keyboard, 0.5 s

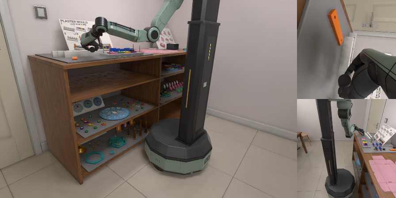R -400 99 1264, 0 58 81, -100 1 0, 19, tips 20 30 148, 20 82 150, 8 54 76, -14 51 69. Base. Camera 1045, 1 35 94, 100 -2 0

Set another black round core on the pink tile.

> d34 r64 w28 k24 e10 j2 x15 middle 0 0 -1
